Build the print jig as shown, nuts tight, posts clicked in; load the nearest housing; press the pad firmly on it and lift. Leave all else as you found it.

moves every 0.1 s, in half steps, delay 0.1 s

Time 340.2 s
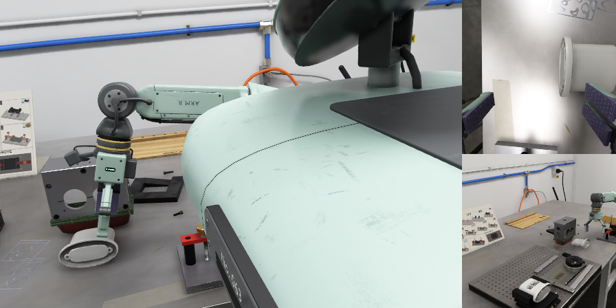C521 R429602430477596482478513597114e532558442

R497498505
R477496526e471524513
R455494548500502500500e443550524
R444490561e429550520
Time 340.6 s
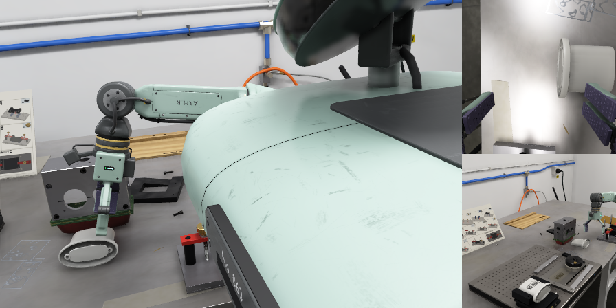C521 R427601433477596482478513597114e530560443

R444486561e430526506
R455500548501502499500
R467516538
R480518523
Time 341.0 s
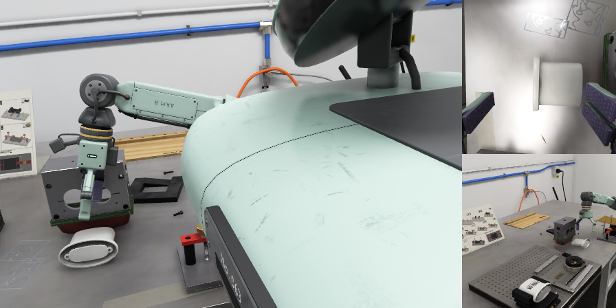C521 R416600444478596481479514597114e516567446

hold
hold
hold
hold
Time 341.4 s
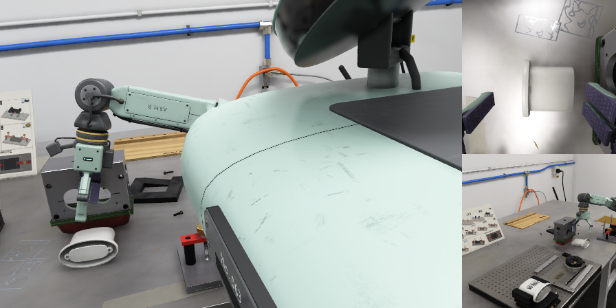C521 R414602447478596482479514597114e514568446

Re506482495
Re508462488
Re508452482
Re508460482
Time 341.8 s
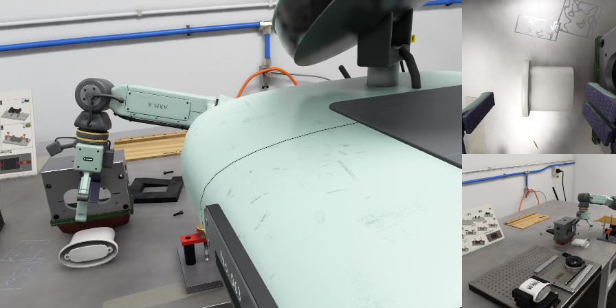C521 R414602447478596482479513597114e514564445

hold
hold
R499504501
R500526506e501528513
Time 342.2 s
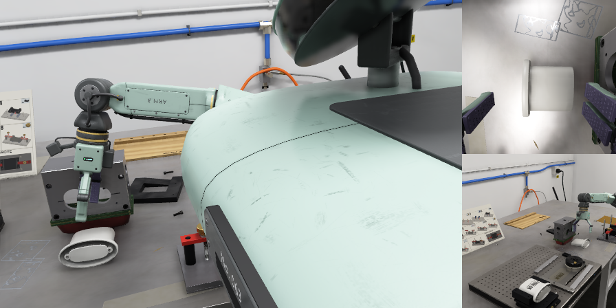C521 R414602447478596482479513597114e515559442

R501552510500502500500e505544520
R501566510e509544519
R501566507
R503566503
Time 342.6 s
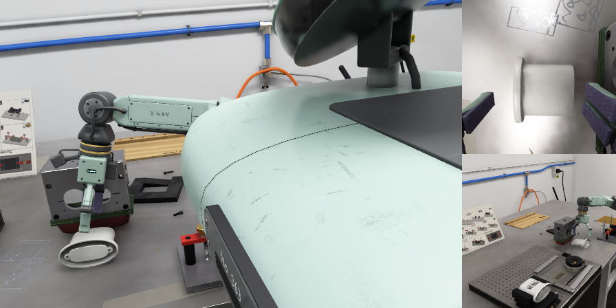C521 R414611449478596482480513597114e516566445

R501562501
R500540500
R499518499
R500502500
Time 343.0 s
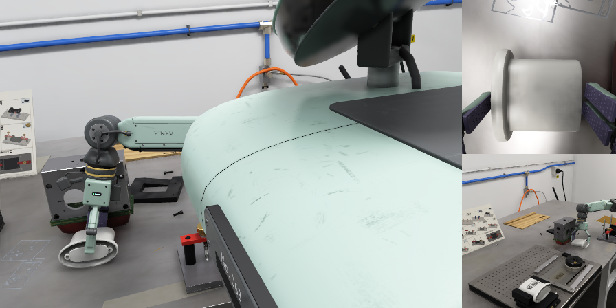C521 R414623449478596482480514597114e517571447

hold
R500500500500500500477
R500500500
hold
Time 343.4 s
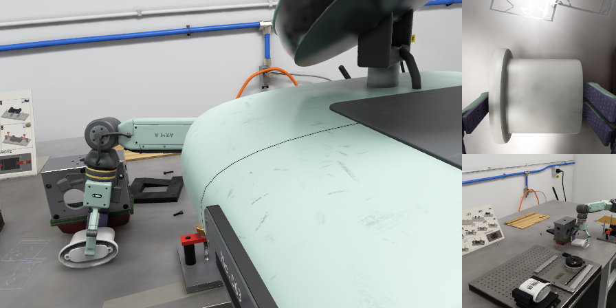C521 R414623449478596482480513597113e517571447

hold
hold
hold
hold
